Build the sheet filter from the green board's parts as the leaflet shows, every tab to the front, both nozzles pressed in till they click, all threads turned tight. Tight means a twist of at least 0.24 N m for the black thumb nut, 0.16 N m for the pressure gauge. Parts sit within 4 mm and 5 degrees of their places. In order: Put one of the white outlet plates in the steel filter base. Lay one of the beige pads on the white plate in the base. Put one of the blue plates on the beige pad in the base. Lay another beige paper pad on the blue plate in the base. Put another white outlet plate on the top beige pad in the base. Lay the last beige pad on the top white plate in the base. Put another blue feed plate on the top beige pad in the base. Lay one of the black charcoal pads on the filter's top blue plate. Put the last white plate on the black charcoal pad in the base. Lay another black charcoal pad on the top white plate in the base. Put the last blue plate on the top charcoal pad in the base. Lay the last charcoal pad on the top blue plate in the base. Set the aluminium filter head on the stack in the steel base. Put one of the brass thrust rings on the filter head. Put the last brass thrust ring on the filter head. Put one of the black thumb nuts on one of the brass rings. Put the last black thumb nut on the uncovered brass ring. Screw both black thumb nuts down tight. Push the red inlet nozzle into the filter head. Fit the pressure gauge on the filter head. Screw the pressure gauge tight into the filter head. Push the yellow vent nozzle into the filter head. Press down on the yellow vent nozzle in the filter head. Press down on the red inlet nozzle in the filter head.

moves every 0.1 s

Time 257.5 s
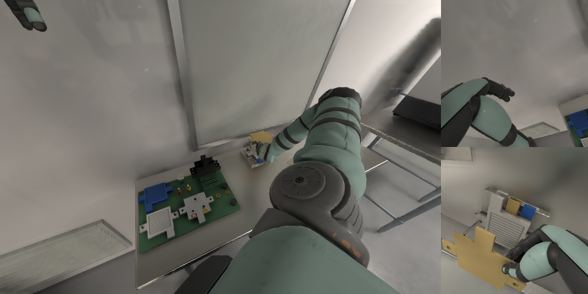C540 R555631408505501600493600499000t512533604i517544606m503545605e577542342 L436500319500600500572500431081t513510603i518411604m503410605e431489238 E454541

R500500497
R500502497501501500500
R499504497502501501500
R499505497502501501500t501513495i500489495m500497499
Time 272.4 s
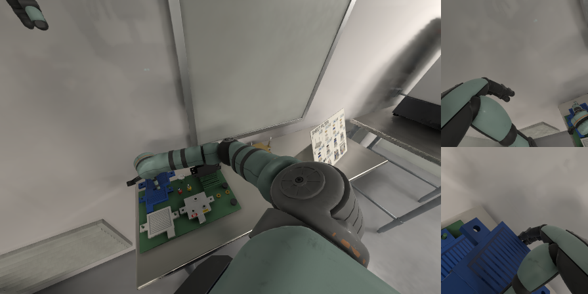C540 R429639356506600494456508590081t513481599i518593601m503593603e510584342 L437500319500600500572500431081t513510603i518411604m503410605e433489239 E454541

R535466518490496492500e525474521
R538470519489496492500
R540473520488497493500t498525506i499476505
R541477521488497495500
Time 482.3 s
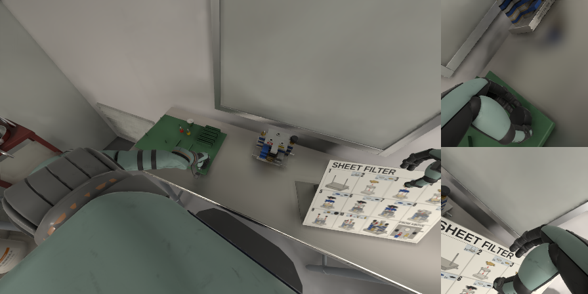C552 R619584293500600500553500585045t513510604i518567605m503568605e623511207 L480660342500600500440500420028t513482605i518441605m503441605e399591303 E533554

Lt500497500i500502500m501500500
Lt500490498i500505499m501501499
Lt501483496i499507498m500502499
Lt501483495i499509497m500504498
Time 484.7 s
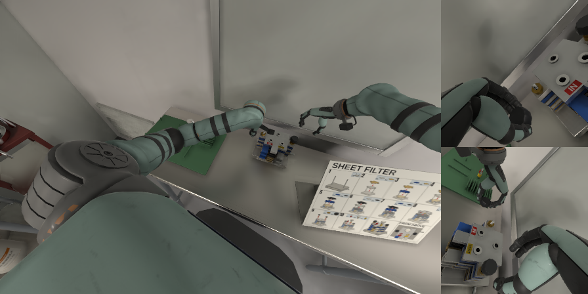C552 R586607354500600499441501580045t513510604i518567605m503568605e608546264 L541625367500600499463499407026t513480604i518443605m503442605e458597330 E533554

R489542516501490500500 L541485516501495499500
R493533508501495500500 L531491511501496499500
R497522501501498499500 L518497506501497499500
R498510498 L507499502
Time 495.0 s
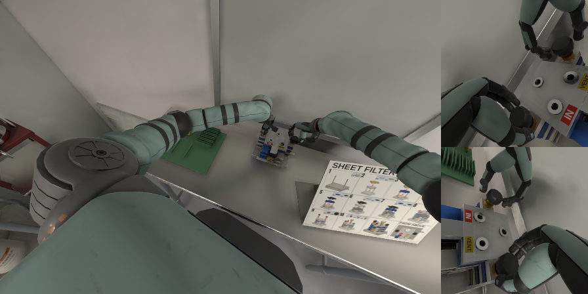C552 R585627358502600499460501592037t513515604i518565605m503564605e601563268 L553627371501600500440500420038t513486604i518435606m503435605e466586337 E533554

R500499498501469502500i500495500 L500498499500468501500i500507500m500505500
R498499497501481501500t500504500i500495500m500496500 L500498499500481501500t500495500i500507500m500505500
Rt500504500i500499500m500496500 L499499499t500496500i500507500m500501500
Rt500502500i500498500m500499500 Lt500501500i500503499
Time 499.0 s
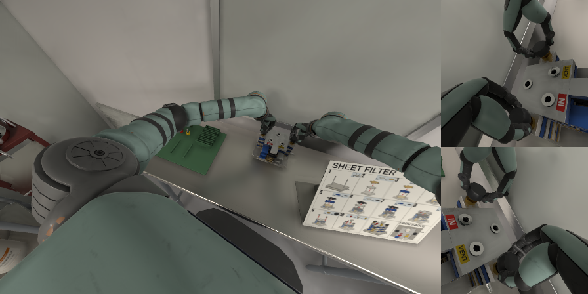C552 R585628358500600499504501600026t512521604i518560606m504560605e602555269 L554628371499600500410499456025t513479604i518442605m503440605e462580340 E533554

R500498498501545499500 L499498500500547500500
R500498498501546500500 L499498500500547499500
R500498499501539499500 L500498500499541499500
R500498499500530499500t501511498i500490498m500496499 L500498500499531500500t499488497i499509498m501504499
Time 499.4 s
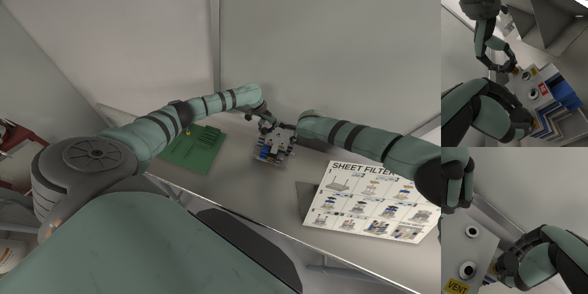C552 R585628358500600500563500577026t513521604i518560606m504559605e594554275 L553628371500600500402500521025t515479605i519443605m503441605e469578340 E533554

R501498498500517499500t500504500i500497500m500499500 L501498499500518500500t499496499i500502500m500501500
R501498498500503499500t500499500i500501500m500501500 L501498499500504500500t499500500i500499500m500499500
R500498498500487500500i499502500m500502500 L501498499500487500500t499501500i500499500m500498500
R500498498500473500500t500499500i499503500m500503500 L501498498501472500500t499501500i500498500m500497500
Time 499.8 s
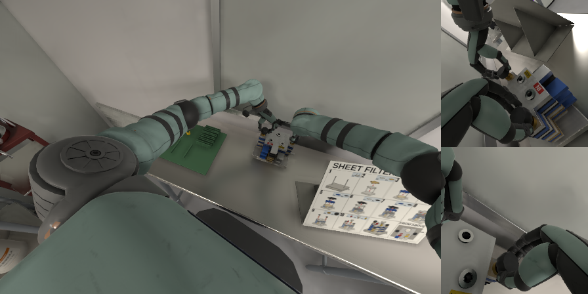C552 R585628358500600500568500573029t513519605i518562606m504560605e592555275 L553628371500600500404500527028t515481605i519441606m503440605e471578340 E533554

R500498497499462500500t500498500i500503500m500503500e523499486 L501498498501461500500t499502500i500498500m500497500
R501499497499456501500t500495500i500505500m500505500 L501498498500454500500t500505500i500494500m500495500
R501499497500455501500i500503500m500503500 L501499497499454499500t499506499m500497500
R500498497501456501500t499496500i500501499 L501498497500456499500t499504500i499497500e499507497
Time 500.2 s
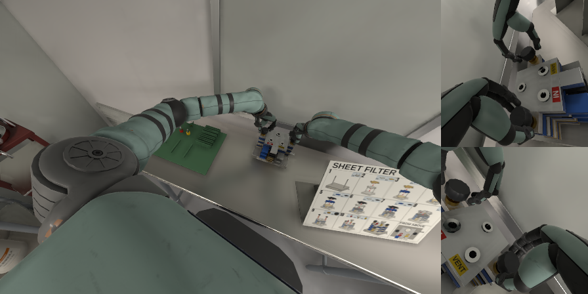C552 R585628358501600499513501599037t513515605i517566606m504565605e602555269 L554628371500600500407500464037t514486605i519436606m503435605e462578342 E533554

R500498498501457501500 L501498498500456500500t499501500
R501498499500457501500e494534496 L501498499500456500500
R501498498500460501500t500506500i500495500m500495500 L500499500501459500500t500494500i500506500m500504501
R500499498500466501500t500506500 L500499500501464500500
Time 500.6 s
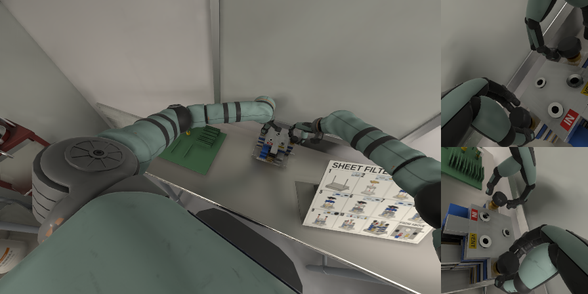C552 R585628358501600499459501591039t513514605i518565605m504565605e600566268 L554627371500600499441500419039t513487605i518435606m503435605e467582339 E533554

R499499498501476501500i500495500m500495500 L499498500501475500500t500494500i500506500m500505500
Rt500505500i500501500m500500499 L498498499501489501500t500495500i500506500m500506500
R498499497t500504500i500501500m500501500 Lt500495500i500506500m500506500
Rt500501500i500498500m500499500 Lt500499500i500502500m500501500
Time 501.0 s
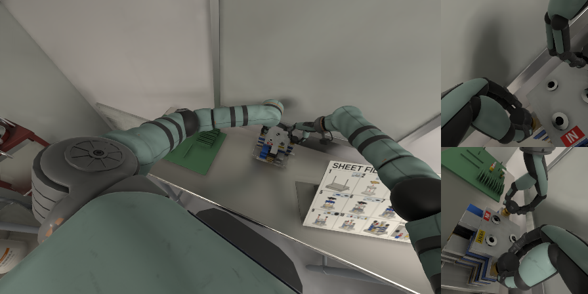C553 R585628358500600500435500576030t513520605i518563605m504562605e595568270 L554627371501600501468501405027t513481605i518442606m503441606e471584337 E533554

R499498498500500500500t501506498i500494499m500496499 Lt500493498i499506498m500502498
R499498498t501509498i500492499m500495499 L499499498t501486496i499510496m500505497
Rt501511497i500492498m500495498 Lt501482495i499513496m501507497
Rt501511497i500492498m500495499
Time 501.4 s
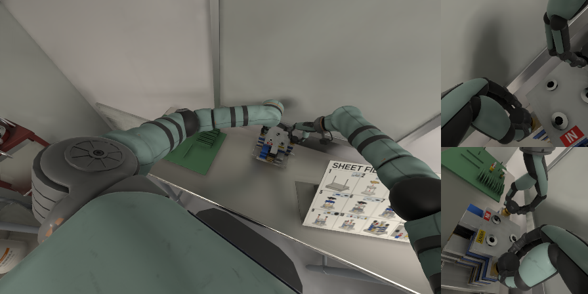C552 R585628358500600500435500576027t512521604i518561605m503560605e594568271 L554627371500600501468501405025t513479604i518442605m503441605e471584337 E533554

Rt501512497i500492498m500495499
R498497498t501512497
Ri499491498
Rt502513497m500495499
hold
Rt502514496
R498497498500502500500t502515496i500491498 L499498498500502500500
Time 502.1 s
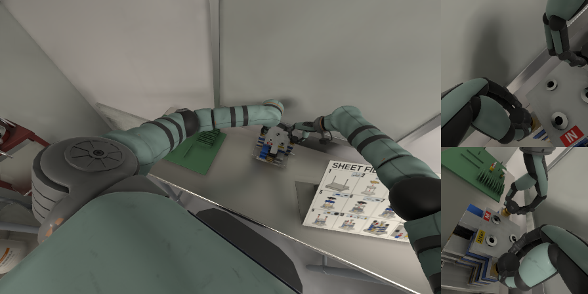C552 R584628358500600500435500576026t512521604i517560605m503560605e594568271 L554627371500600501468501405025t513479604i518442605m504441605e471584337 E533554

R499497498500512499500m500495498 L498498498500512500500
R499497498500524499500t502516496i500491498 L497498498500525500500
R499498498500534500500t502517495i499490498m500494498 L497499499499535500500
R499498498501540500500 L497499499499541500500
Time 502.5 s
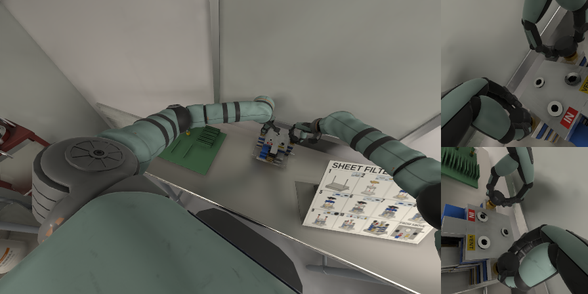C552 R584628358501600499470501595026t513521604i518560605m503560605e601565267 L553628371499600500432500427025t514479604i518442605m504441605e465582339 E533554

R499498498501541500500e503470505 L497498499500543500500
R499498499500542500500i500489497 L498498500500544500500
R499498499500543500500 L498499500500545499500
R500498499501546499500 L498499500500547499500
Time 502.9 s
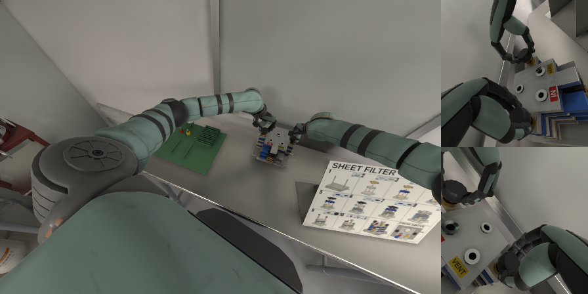C552 R584628358500600500533500594026t513522604i518561605m503560605e601555270 L553628371500600500401500485025t515479604i518442605m504441605e462578342 E533554

R500497500501545499500 L499498500500545500500
R500497500500538499500 L499498500500538500500t498485495
R500497499500526500500t500509498i499494499m500497499 L500498500500527499500t499491498i499507498m500504499
R500497499500513500500t500501500i500499500m500499500 L500498500500514500500t500499500i500501500m500501500
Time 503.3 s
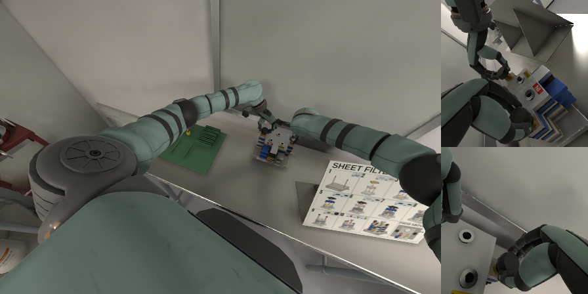C552 R584628358500600500573500568027t513521604i518560605m503560605e591556276 L553628371501600500406501534025t515480604i518442605m503441605e472577340 E533554

R500497498500499499500t500499500i500501500m500501500 L500498500500499500500t500501500i500499500m500499500
R501498498500483499500i500502500m500502500 L501498499500482500500t499501500i500499500m500498500
R500498498499470500500t500499500i500503500m500503500e519497489 L500498499500468501500t499501500i500498500m500497500
R500498497499460501500t500498500i500503500m500503500 L500499498500458500500t499502500i500497500m500497500
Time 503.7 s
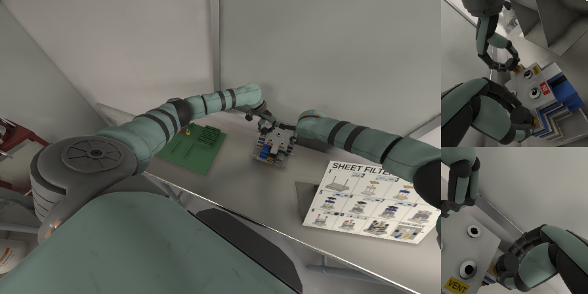C552 R584628358501600499549500587031t513519604i518563605m503562605e595555274 L553628371499600500400499501030t515482605i518439606m503438605e467577341 E533554

R500499497500455501500t500497500i500503500m500503500 L500498498500454499500t499505500i500494500m500495500
R500499497500455501500t500496500i500501500 L501498497500455499500i499494500
R501498498500457501500m500502500 L502498498500456500500t499503500i499497500m500498500
R501498499500458501500t500497500 L501498499500456500500t499501500
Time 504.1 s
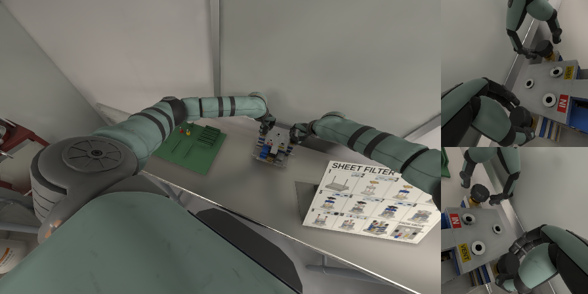C552 R585628358501600499485501599037t513515604i518565605m503565605e603558268 L553628371500600499422499438039t514486605i518434606m504435605e462576342 E533554

R501498498500458501500t500502500i500499500m501498500e491533498 L500499500501456500500t499497500i500502500m500501500
R500499498501462501500t500505500i500495500m501495500 L500499499501461500500t499494500i500506500m500505500
R500499498501468501500 L500498499501467500500
R498499498500480501500t500505500i500495500m500495500 L500498499500479501500t500495500i500506500m500505500
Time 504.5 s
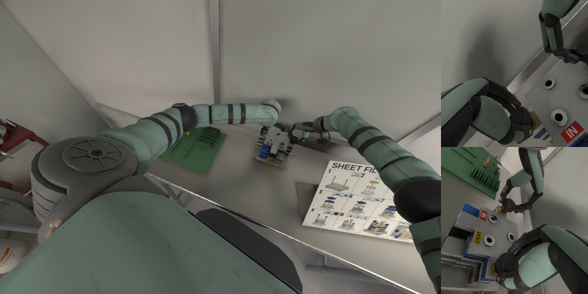C552 R585628358500600500437500578030t513519604i518561605m504561605e596568270 L554628371501600500465500406030t513481605i518439606m504439605e469580339 E533554

R498499497500492500500t500504500i500501500m500495500 L499498499500492501500t500499500i500506500m500505500
R499498497500499499500t500501500i500499500m500499500 Lt500501500i500504500m500505500
R499498497500502500500t501508498i500495499m500498499 L499499498500502500500t500495499i500504499m500501500
R499498498500511500500t501515496i499490498m500496498 L499499498500511500500t501487497i500508498m500502499
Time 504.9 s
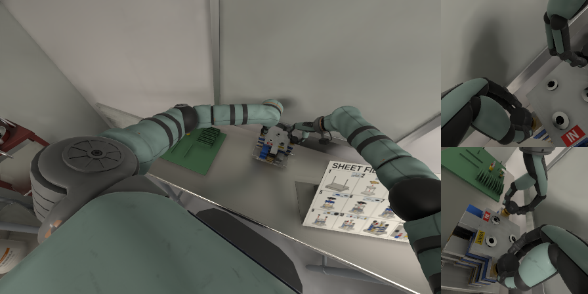C552 R584628358500600500437500578028t513520604i518560605m504560605e594568271 L554628371501600500465500406028t513482605i518441606m503441606e471581338 E533554

R499498498500522499500t501517495i499489497m500494497 L499499497500522501500t501481495i499511497m500504498
R499498498500532499500t501517495i499489497m500493498 L498499498500533501500t501482495i499512497m500505498
R500498499501539500500e515475496 L498499499500541500500t501482495i499513496m500507498
R500498499501543500500 L498499499500545500500
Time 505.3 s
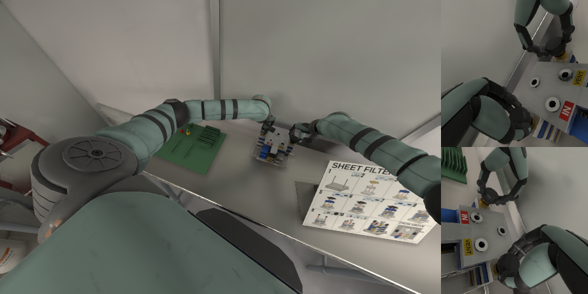C552 R584628358500600500483500599026t513521604i518559605m503560605e602562267 L553628371499600501422500437025t514479604i518442606m503440605e463578341 E533554

R500498499500544500500 L498499500499546500500m501507498
R501498499500545500500 L498498500499547500500t500483495
R501498499501547499500 L499498500500548500500
R501498499501545499500 L499498500500546499500
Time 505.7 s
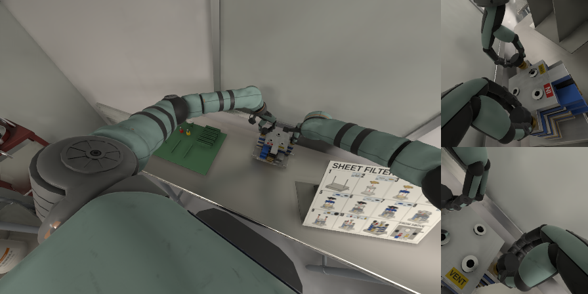C552 R584628358500600500542500591026t513521604i518559605m503560605e598556272 L553628371499600501400499494025t514479604i518442605m503441605e464575342 E533554

R501498498501537499500 L500498500499539499500
R501498498500526499500t500509498i500494499m500496499 L501498499500527499500t499491498i500507498m500504499
R501498498500513500500t500501500i500499500m500499500 L501498499500513500500t500499500i500501500m500501500
R500498498500498500500t500499500i500501500m500501500 L501498499500498501500t499501500i500499500m500499500
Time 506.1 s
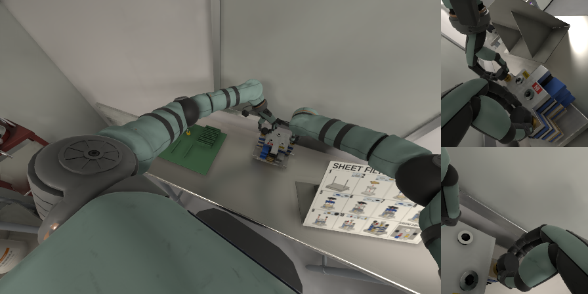C552 R585628358500600500574500568028t513520604i518560605m503560606e591557276 L553628371500600500406500534027t515481605i518441605m503441605e473575340 E533554

R501498497500483500500t500499500i500502500m500502500 L501498498500483500500t499501500i500498500m500498500
R500498497500470500500t500499500i500502500m500503500 L500498498500469500500t499501500i500498500m500497500
R500499498499459500500t499498500i500502500m500503500e522497486 L500499498500458500500t500501500i500497500m500496500
R499499497499454501500t499496500i500503500m500504500 L500498498500453500500t499504500i499495500m500496500
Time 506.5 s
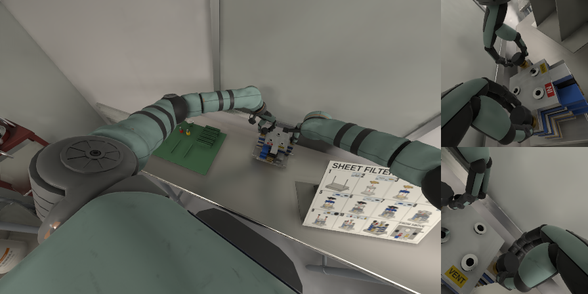C552 R584628358501600499532501595032t513518604i518563605m503563606e598556272 L553628371499600500401499484032t514482605i518438605m503437605e464574343 E533554

R500498497500455501500 L501498497500454499500t499504500
R500498498501457501500t500497500i500501500 L502498498500456499500
R500498498500458502500t500498500 L501498499500456500500t499502500
R501497499500458502500t500502500i500499500m500498500 L501498500501457500500t499497500i500502500m500502500
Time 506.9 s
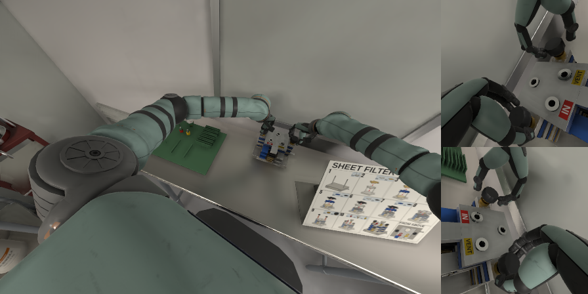C552 R585628358501600499469502595038t513515604i518564605m503565605e602561268 L553628371500600499433500426038t513486605i517435605m503435605e463574343 E533554

R500498499501462501500t500505500i500495500m500495500 L500498500501461500500t499494500i500505500m500505500
R500499498501468501500m500495500 L500498499500467500500i500505500
R499499498501480501500t500504500i500495500m500494500 L499499499500479501500t500495500i500505500m500505500
Rt500504500i500501500m500494500 L499499499501491501500t500498500i500505500m501500500
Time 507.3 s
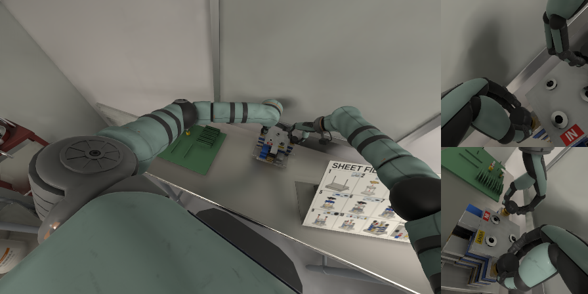C552 R585628358499600500435500576029t513519604i518560605m503560606e594568271 L554628371501600500467500405029t513481605i518440606m503440605e470578340 E533554

R498498497500499499500t500501500i500499500m500499500 Lt500499500i500501500m500501500
R499498497t500508498i499495499m500498499 Lt501493498i500504499m500502499
Rt501514497i499490498m500496498 Lt501487497i500507498m500505499
R499498498500500500500t501511497i499492498 Lt501487497i500508498
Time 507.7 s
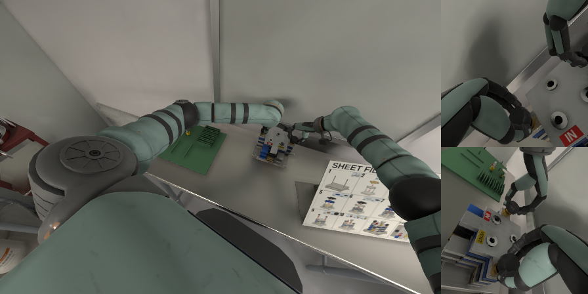C552 R584628358500600500435500576026t513521604i518559605m503560605e594568271 L554628371500600500468501405027t513480604i518441605m503440605e471578340 E533554

Rt501512497i500491498m501494498 Li500508498m500505499
L498498500
Li499508498
Rt501513497 Lt501487497m500505498
Lt501485496i499509498
Ri499491498 Lt501483495i499510497m500506498
R499498498500505500500t500514496m500494498 L498499499500505500500t501482495i499511497
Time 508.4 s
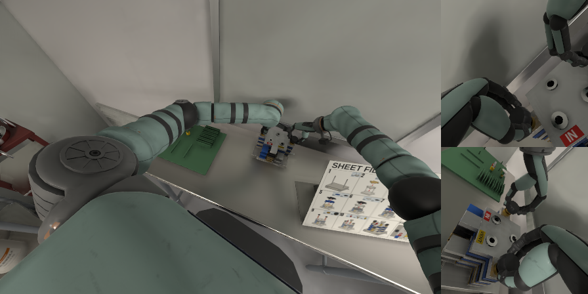C552 R584628358500600500435500576026t513521604i518559605m504559605e594568271 L553628371500600500468500405026t513480604i518442605m503440605e471578340 E533554

R500498498500516500500 L498499499500517500500
R500498498500527499500t501515496i499490498 L498498499500528500500t500483495m501506498
R499498499500536499500t501516496i499489497m500493498e518478493 L498498499500537500500
R500498499501540500500 L498499499500542500500
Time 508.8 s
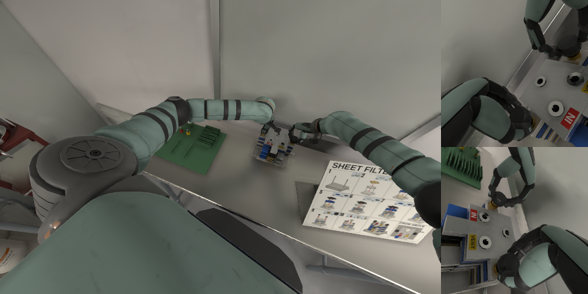C552 R584628358501600499467501595026t513521604i518559605m503559605e602563268 L553628371500600500435500424026t514479604i518441605m503441605e464576342 E533554

R500498498501542500500 L498499499500544500500
R500498498500542500500 L498499500500544500500
R501498499500544500500 L499498500500545500500
R501498499501547500500 L499498500500547500500t498484495
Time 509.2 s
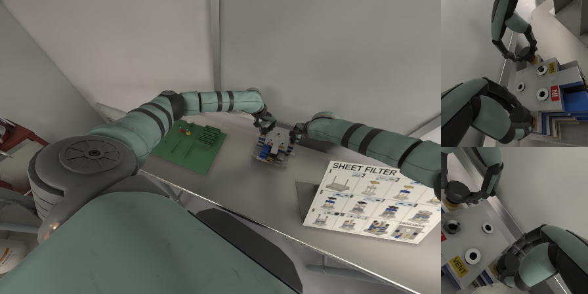C552 R584628358500600499530501595025t513521604i518559605m503560605e599554271 L553628371499600500402499481026t515479604i518441605m503441605e463573343 E533554

R501498498501543499500e473499517 L500498500500544499500
R501498498500534499500t501515496i499490498 L500498499500536499500t498485496i500511498
R501498498500522499500t500507498i500495499m500497499 L500498499500523500500t499493498i500505499m500502499
Rt499500500i500501500m500501500 L501498499500510500500t500501500i499500500m500499500
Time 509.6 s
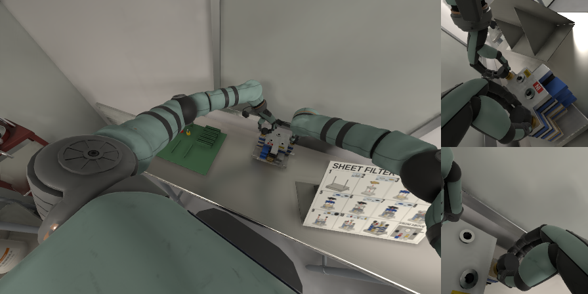C552 R585628358500600500573500568026t514521604i518559605m503559605e590554276 L553628371500600500406500533026t515479604i518441605m503440605e472574341 E533554

R501498497500493500500t500499500 L501498498500494500500i499499500m500499500
R500498497500479500500t500499500i500502500m500502500 L501498498500478500500t499501500i500498500m500498500
R500498497500467500500t499498500i500502500m500503500 L500498499500465500500t500501500i500498500m500497500
R500499498499457501500t499497500i500504500m500504500 L500499498500456500500t500503500i500496500m500496500
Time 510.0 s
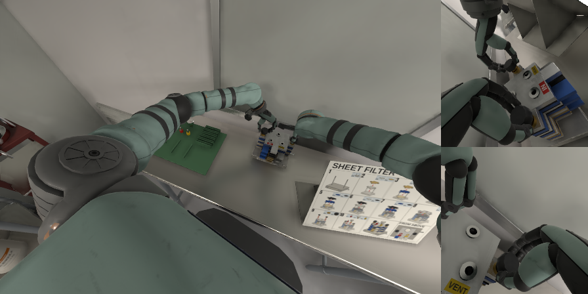C552 R585628358501600500552500585031t514518604i518562605m503562606e596554273 L553628372500600500400500505031t514482604i518438605m503438605e466573343 E533554

R500499497499454501500t499495500i500504500m500504500e520503486 L501499497500454500500t500503500
R500498497500456501500i500503500 L501498497500456499500t500504500
R500498498501458502500i500501500 L501498498500457499500t499503500
R499498499501458502500e501533492 L501498499500457500500
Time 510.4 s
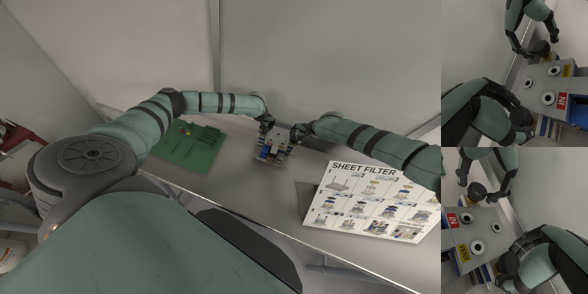C552 R584628358501600499489501599039t513514604i518565605m503565606e602557269 L553628371500600500419500441037t514485604i518435605m503435605e462571344 E533554

R500497499501459501500t500504500i500497500m500497500 L501498500501457500500t498497500i500503500m500502500
R501498498501463501500t500505500i500495500m500494500 L500498500501462500500t499495500i500505500m500504500
R500499498501470501500t500505500i500495500 L500499499500469500500t499495500i500505500m500504500
R498499498500483501500t500504500i500495500m500494500 L499499499500482501500t500496500i500505500m500504500
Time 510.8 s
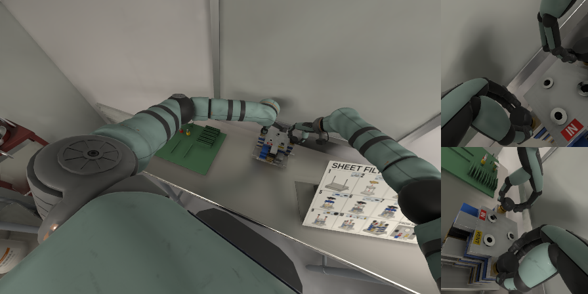C552 R585628358500600500439500579031t513518604i518562605m503561606e595568270 L554628371501600500463500407031t513482604i518439605m503438605e469574342 E533554

R498499498500494500500t500504500i499500500m500499500 Lt500496500i500505500m500504500
Rt499500500i500499500m500499500 Lt500501500i500501500m500505500
R499498497500503499500t500506499i500495499m501497499 L499498498501502501500t500496499i500503499m500501500
R499498498500513499500t501513497i500490498m501494498 L499498498500513500500t500490498i500508498m500502499
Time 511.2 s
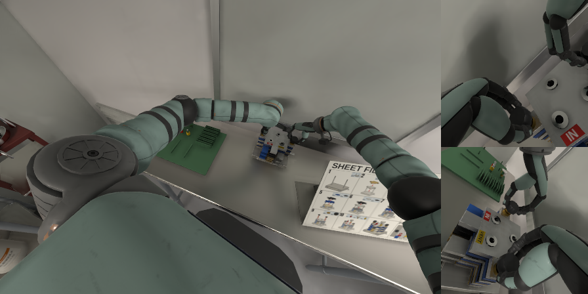C552 R585628358500600500436500577028t513519605i518560605m503560606e594568271 L554628371500600500466500406029t513482604i518441606m503440606e471575341 E533554

R500498498500524500500t502518495i499489497m501493497 L499499498500524500500t501483496i499512497m500504498
R500498498500533500500 L499499498500534500500t501485496i499511497
R499498498501539499500t502517495i499489497m500492498 L499498498500541500500t501484496i499511497m501505499
R499498498501542499500 L498498499500544500500
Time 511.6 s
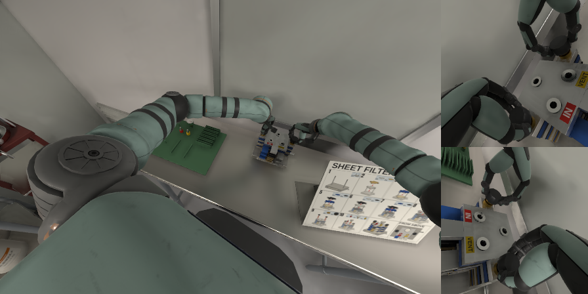C552 R584628358501600499477501597026t513521604i518559605m504560605e602561267 L553628371500600500426500432026t514479604i518442605m503440605e463572343 E533554

R500498498501542500500 L498498499500544500500t500485496i500512497m501506498
R500498498501544500500 L499498500500545500500
R500498499501546500500e479495516 L499498500500547500500
R500497499501544499500 L499498499499545499500
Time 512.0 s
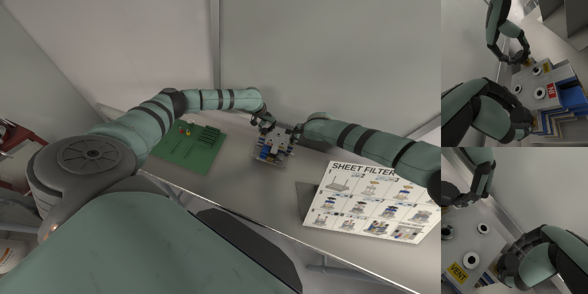C552 R584628358499600500542500591025t513521604i518559605m503560606e598555272 L553628371499600501400499494025t514479604i519442605m504441605e464571344 E533554

R501497498500537499500 L500498499499539499500
R501497498500526499500t500509498i499493499m500495499 L500498499500528499500t499492498i499506498m500503499
R500497498500513499500t500501500i500499500m500499500 L500498498500514500500t500499500i500501500m500501500
R500498498500498499500t499499500i500501500m500501500 L501498498500498500500t500501500i500499500m500499500
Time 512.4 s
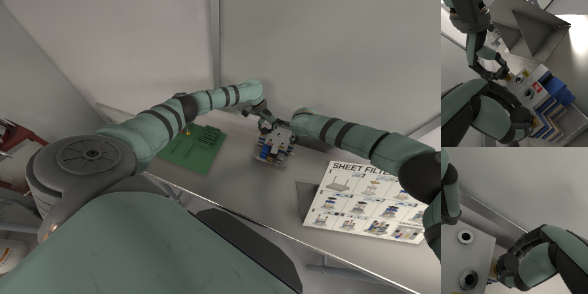C553 R584628358500600500574500567027t514520604i518559606m503560606e590555276 L553628371500600500407500536027t515480604i518441605m503440605e473573341 E533554

R500498497500483500500t500499500i500502500m500502500 L501498498500482500500t500502500i500499500m500498500
R500498497499470500500t500499500i500502500m500503500e519496489 L500498498500469501500t499501500i500498500m500497500
R500499498499460500500t500498500i500502500m500503500 L500499498500458500500t500502500i500497500m500497500
R500499497500455501500t499495500i500504500m500504500 L500498498500453499500t499504500i500495500m500496500
